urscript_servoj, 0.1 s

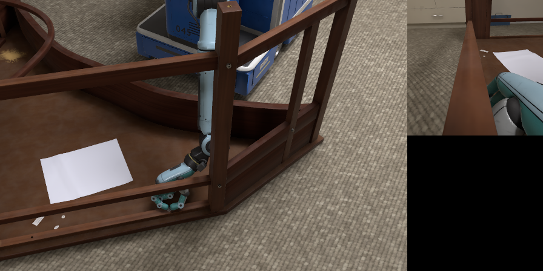R joints -34 111 11 30 89 -41 10, 972 312 41, 50 25 -83, 44 -90 0, 0, tips 20 42 128, 22 65 130, 8 53 75, -12 51 67, -26 49 61. Camera 1666 824 1287, -60 -34 -72, -51 86 2
servoj([-0.5875, 1.9458, 0.1891, 0.5248, 1.5464, -0.7167, 0.1788])
rq_move(255)
set_thumb([0.020, 0.042, 0.128])
set_index([0.022, 0.065, 0.130])
set_middle([0.008, 0.053, 0.075])
set_ring([-0.012, 0.051, 0.067])
set_little([-0.026, 0.049, 0.061])

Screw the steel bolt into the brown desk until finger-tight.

servoj([-0.5717, 1.9001, 0.2484, 0.5419, 1.4214, -0.6771, 0.2320])
set_thumb([0.021, 0.042, 0.128])
set_index([0.022, 0.067, 0.130])
set_ring([-0.012, 0.051, 0.066])
